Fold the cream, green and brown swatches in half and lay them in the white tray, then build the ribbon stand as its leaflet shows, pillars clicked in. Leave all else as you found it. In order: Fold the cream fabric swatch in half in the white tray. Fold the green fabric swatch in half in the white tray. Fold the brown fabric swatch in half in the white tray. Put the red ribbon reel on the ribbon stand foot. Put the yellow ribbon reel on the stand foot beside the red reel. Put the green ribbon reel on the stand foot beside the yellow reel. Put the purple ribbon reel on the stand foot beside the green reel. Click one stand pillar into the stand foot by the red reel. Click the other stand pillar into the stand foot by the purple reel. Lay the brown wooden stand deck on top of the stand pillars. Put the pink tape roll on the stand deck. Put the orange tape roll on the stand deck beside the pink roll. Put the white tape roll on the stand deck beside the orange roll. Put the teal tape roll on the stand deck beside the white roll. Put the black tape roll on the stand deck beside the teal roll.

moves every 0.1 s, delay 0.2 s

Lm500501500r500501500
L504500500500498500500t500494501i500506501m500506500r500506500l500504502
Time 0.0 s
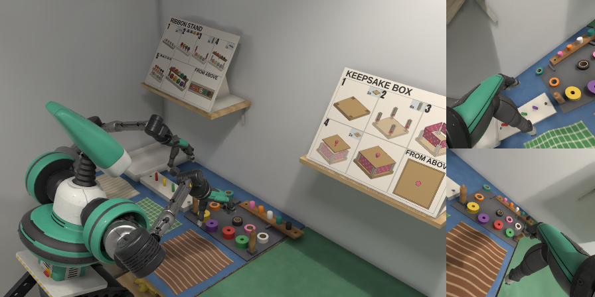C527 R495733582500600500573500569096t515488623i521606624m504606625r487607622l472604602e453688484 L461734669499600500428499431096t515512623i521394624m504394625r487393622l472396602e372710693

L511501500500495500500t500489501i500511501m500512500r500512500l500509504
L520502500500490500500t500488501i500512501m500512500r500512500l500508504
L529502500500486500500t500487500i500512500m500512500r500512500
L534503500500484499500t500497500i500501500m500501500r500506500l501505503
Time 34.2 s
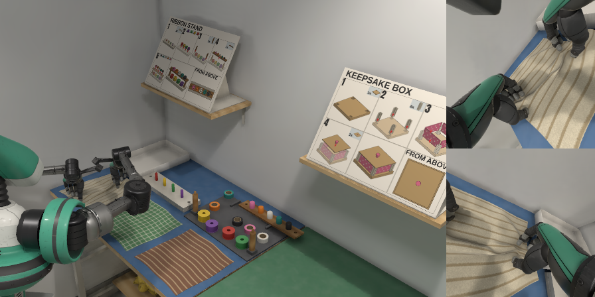C527 R387779709502600495462505592035t515524624i521568625m504581625r488569621l472571609e426731610 L353781682500600500535500406028t515474624i521432625m504431625r488431622l472429609e281728629

R500499500
hold
hold
R499500501t500499500i500501500
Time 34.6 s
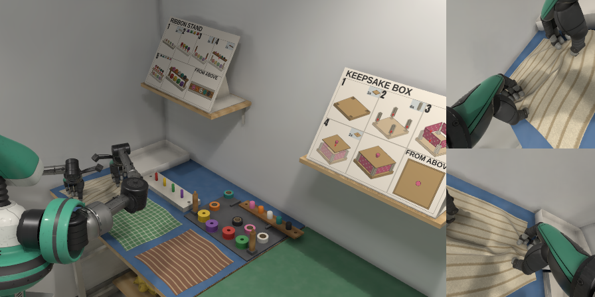C527 R386778709503600493462507592036t515523624i521568625m504579625r488569621l472571609e425730611 L353781682500600500535500406028t515474624i521432625m504431625r488431622l472429609e281728629

R497500503t500497500i500504500r500503500l500503500
R495500505t500494501i500508501r500508500l500508500
R494499505t500494500i500509500r500509500l500509500
R495499505t500495500m500499500
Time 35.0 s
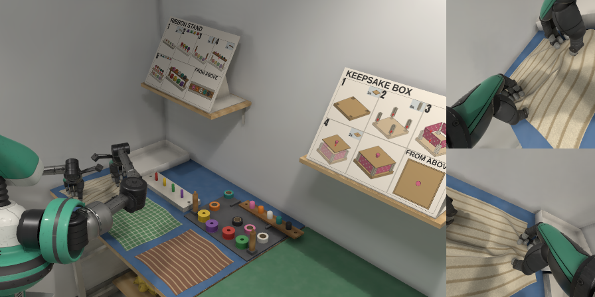C527 R385778710503600493462507592040t515520624i521572625m504579625r488572621l472574609e423730612 L353781682500600500535500406028t515474624i521432625m504431625r488431622l472429609e281728629

R497500504r500503500l500503500
R498500502
hold
hold
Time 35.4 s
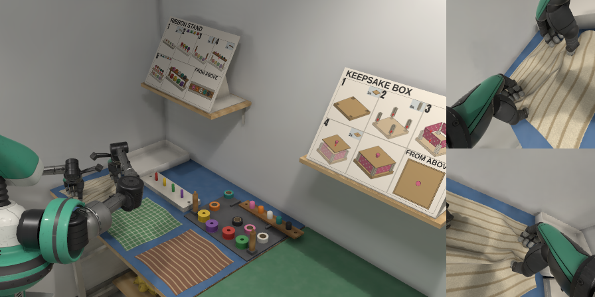C527 R384778712503600493462507592048t515515624i521578625m504578625r488579621l472581609e420730613 L353781682500600500535500406028t515474624i521432625m504431625r488431622l472429609e281728629

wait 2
R500503500
R500506500
R500507499
R500506499
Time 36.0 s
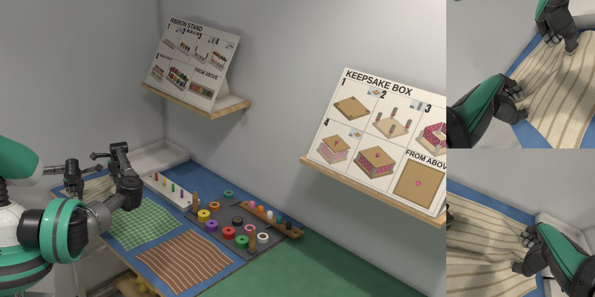C527 R384779712503600493462507592048t515515624i521578625m504578625r488579621l472581609e420731613 L353781682500600500535500406028t515474624i521432625m504431625r488431622l472429609e281728629

R500506499i501501501
Rm500500501
hold
hold
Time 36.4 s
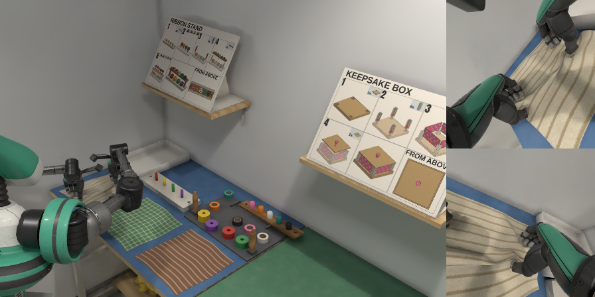C527 R384780712502600494462506592047t515515624i521577625m504578625r488579621l472581609e421731613 L353781681500600500535500406028t515474624i521432625m504431625r488431622l472429609e281728629

Ri501502500m500501500
R501506498t500506500i501495500m500495500r500495500l500494500
R501506497t500511500i500489500m500489500r500489500l500489500
R501506496t500512500i500488500m500488500r500488500l500488500
R502507495t500510500i500500499m500488500r500489500l500490500
R502507494t500505500i500503499m500494499r500495500
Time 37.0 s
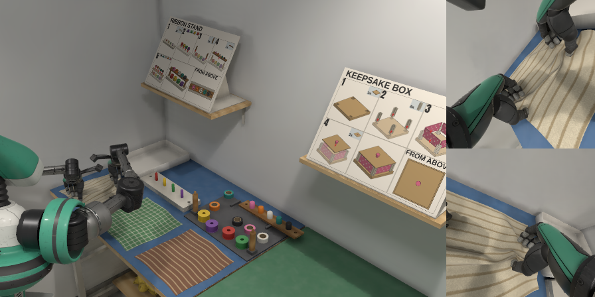C527 R384779712502600495462505592036t515522624i521574626m504571626r488571622l472573609e421731613 L353781682500600500535500406028t515474624i521432625m504431625r488431622l472429609e281728629

R503506494m500499499r500497500
R503506494499500500500t500503500
R503506494t500504499i500497500m501496499r500502500l500502500
R503506494t502517495i500490499m501492498r500502500
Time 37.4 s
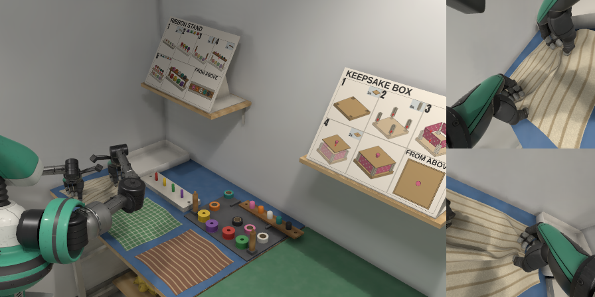C527 R384780711502600495462505592029t515528624i521575625m504569625r488564622l472565609e423731612 L353781682500600500535500406028t515474624i521432625m504431625r488431622l472429609e281728629

R503506494t503527489i500483497m501488497
R503506494t503526488i500485496m500487497l501500500
R503505495t502517492i500489497m500488497r500498500l501498500
R503504496m500491498r500497500l500497500
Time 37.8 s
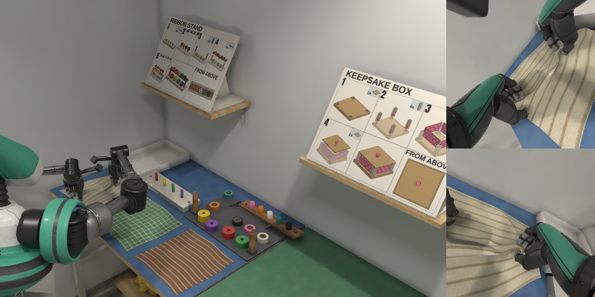C527 R384780709502600496462505592002t517548618i521563623m504566624r488565622l472567609e425732610 L353781682500600500535500406028t515474624i521432625m504431625r488431622l472429609e281728629

R502504497t501508497r500496500l500497500
Rt501506498i499492498m500493499l500497500
Rt500504499i499493498r500497500
Rt500501500i499495499m500494499l500498500
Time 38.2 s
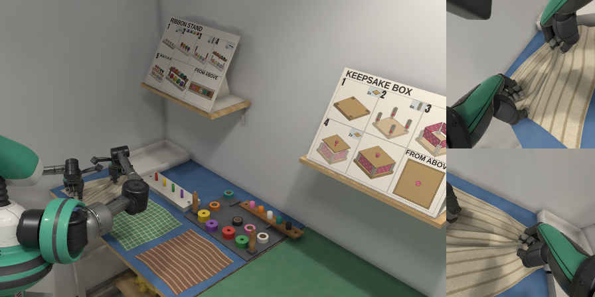C527 R385780708502600495462505592000t517551617i521564624m504561624r488562622l472564609e426732610 L353781682500600500535500406028t515474624i521432625m504431625r488431622l472429609e281728629

Rt499498501i500496499
Rt499495503i500498500m500496500r500499500l500499500
R501505498499501500500t499494503i500499500 Lt500498500i500504500m500503500r500504500l500503500
R501505499500501500500t499487504i500505501m500504501r500506501l499506501 Lt500496500i500505500m500504500r500505500l500505500
R500505500501500500500t499475504i500514501m500515501r500517501l499514501 L501501500i500505500m500505500r500505500l500505500
